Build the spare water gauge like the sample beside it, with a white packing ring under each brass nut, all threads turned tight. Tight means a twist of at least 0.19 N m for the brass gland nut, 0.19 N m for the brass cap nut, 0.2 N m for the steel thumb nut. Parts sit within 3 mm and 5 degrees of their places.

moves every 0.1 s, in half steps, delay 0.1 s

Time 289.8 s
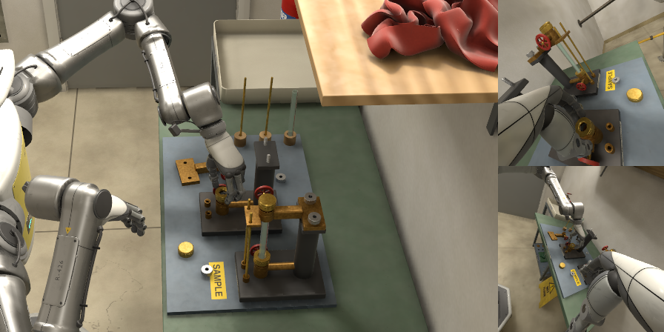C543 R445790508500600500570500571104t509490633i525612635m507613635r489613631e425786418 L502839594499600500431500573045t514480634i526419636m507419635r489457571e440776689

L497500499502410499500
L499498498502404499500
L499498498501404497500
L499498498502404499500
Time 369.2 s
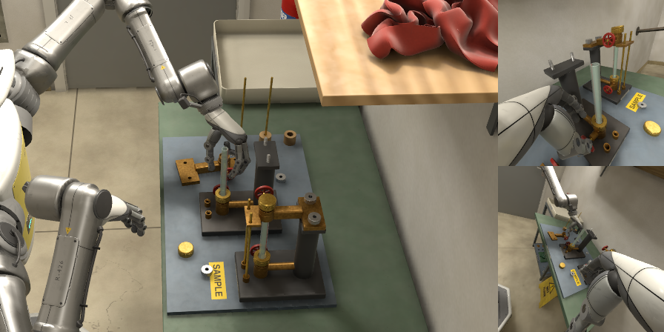C543 R445790508500600500570500571104t509490633i525612635m507613635r489613631e425786418 L500832608486592463407501537039t514477634i526422635m507422635r489456571e425758695

L470510577521552488500t500501500i500501500m500501500r501500500e471528530
L474508563522560485500t500498500i500502500m500501500r501500500e483536526
L478506550521564484500t500502501i500499501m500500501r500500501e496532516
L478506542519564480500i500499500e498528513
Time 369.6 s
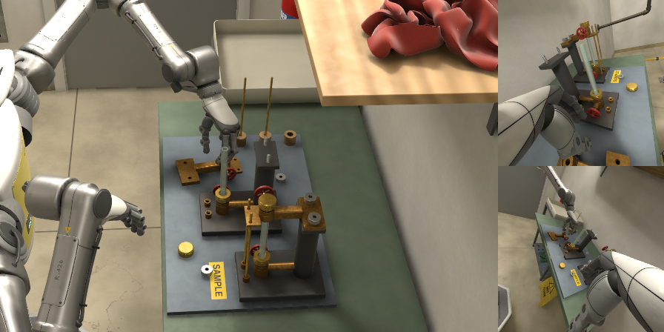C543 R445790508500600500570500571104t509490633i525612635m507613635r489613631e425786418 L495835624485597483429501570034t514474634i526425635m507424635r490456571e417761701

L479508540518564478500t500501500e497524511
L481524536513556479500e501528509
L486544531509546483500e503532510
L490550519506528490500e507528505
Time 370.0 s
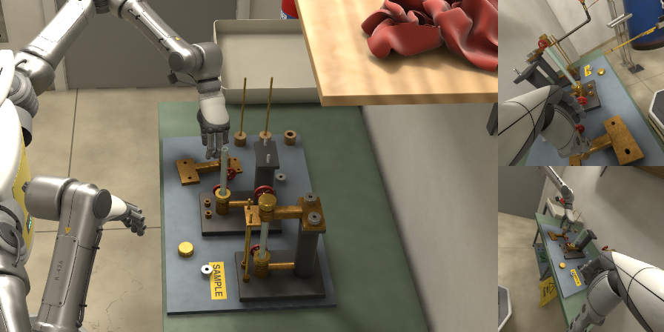C543 R445790508500600500570500571104t509490633i525612635m507613635r489613631e425786418 L491841634498600499469501595036t514475634i526423635m507424636r489456572e415768704

L495542507502512496500
L497522502
L497504499
L497500499
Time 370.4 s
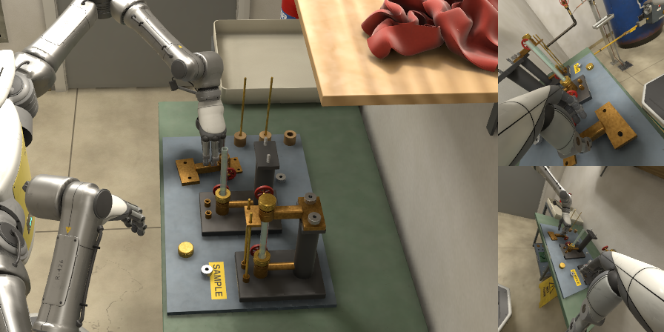C543 R445790508500600500570500571104t509490633i525612635m507613635r489613631e425786418 L491847635500600500474500597036t514475634i526423635m507424636r489456572e416771705

hold
hold
hold
L497510499
L499524498501502497500
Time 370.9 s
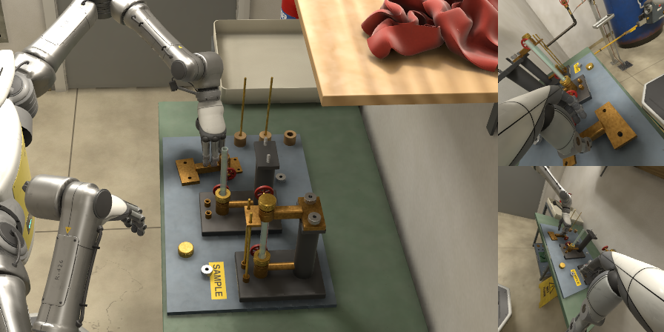C543 R445790508500600500570500571104t509490633i525612635m507613635r489613631e425786418 L491847635500600500474500597036t514475634i526423635m507424636r489456572e416771705

L499532498
L497532499
L497528499
L496524500
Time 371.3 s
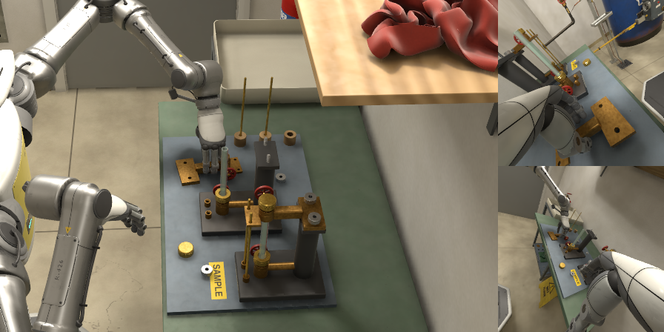C543 R445790508500600500570500571104t509490633i525612635m507613635r489613631e425786418 L491854634501600500475500597036t514475634i526423635m507424636r489456572e418774705

hold
L498502501
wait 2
Lt500499500i500501500m500502500
Lt501495500i500505500m500505500
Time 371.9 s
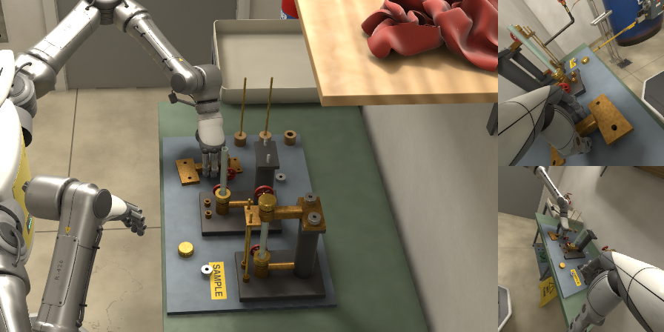C543 R445790508500600500570500571104t509490633i525612635m507613635r489613631e425786418 L491856634501600500475500597036t514475634i526423635m507424636r489456572e418776705

Lm500506500
Li500505500m500506500
Lt501497500i500505500m500506500
Lt500497500i500505500m500506500
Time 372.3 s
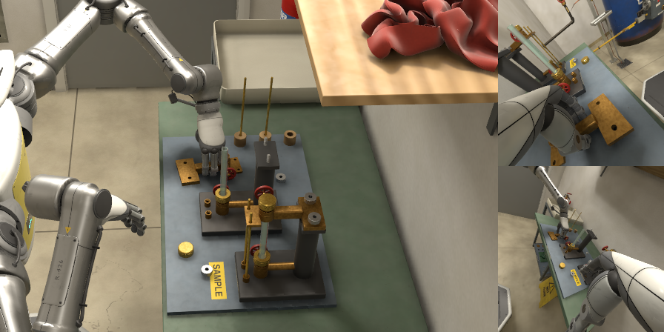C543 R445790508500600500570500571104t509490633i525612635m507613635r489613631e425786418 L491856634501600500475500597025t515470634i526429635m507430636r489456572e418776705

Lt501497500i500505500m500506499
Lt501497500i500505500m500500499
Lt500499500i500501500m500502499
Lt501484495i499507497m499509496r500500498
Lt504468487i497515494m499517492r500500497
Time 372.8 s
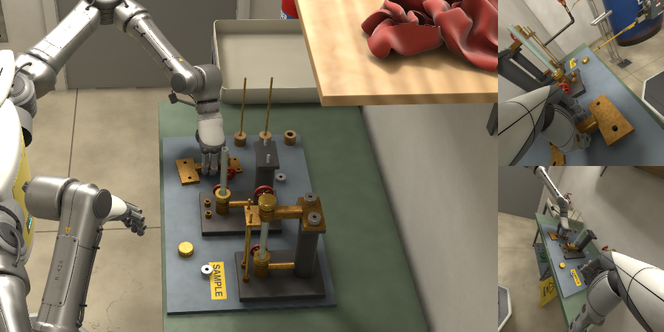C543 R445790508500600500570500571104t509490633i525612635m507613635r489613631e425786418 L491856634501600500475500597020t515469634i526433636m507433635r489456572e418776705

Lt505458479i496521491m498522489r500500497
Lt505459480r500500497
Lt505460480m501522489r500500497
Lt505460480r500500497
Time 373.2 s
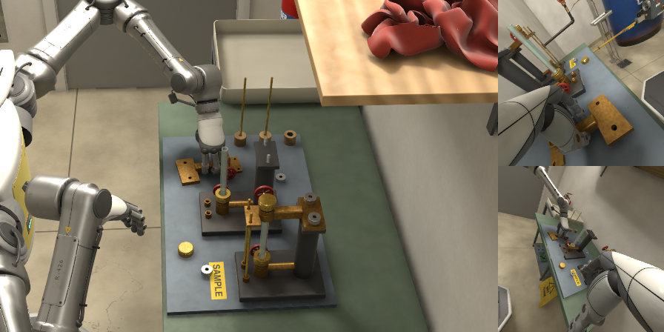C543 R445790508500600500570500571104t509490633i525612635m507613635r489613631e425786418 L490857634501600500475500597015t516466634i524434635m499435635r489456568e418776705

Lt504460480i498521491r500500497
Lt504460480r500499497
Lr500504502
hold
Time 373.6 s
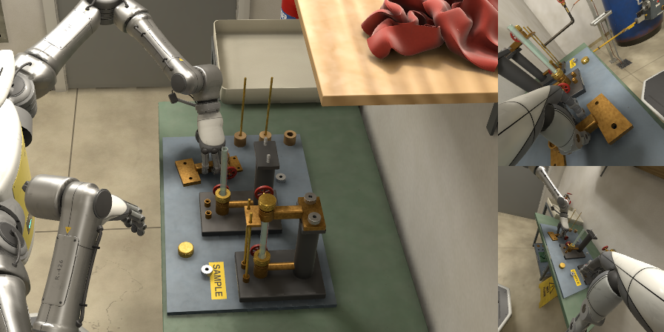C543 R445790508500600500570500571104t509490633i525612635m507613635r489613631e425786418 L491857634501600500475500597015t516466634i525434635m500436635r489456564e418776705

hold
Lr500503504
Lr500503504
Lr500503504
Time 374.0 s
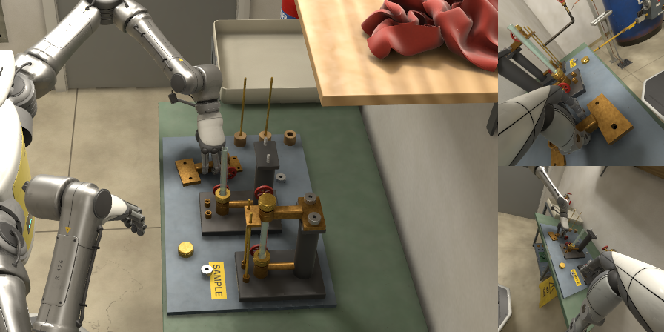C543 R445790508500600500570500571104t509490633i525612635m507613635r489613631e425786418 L491857634501600500475500597015t516466634i526434635m500435635r489461568e418776705

hold
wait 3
L497490499
L497478499
L497454499e493480500
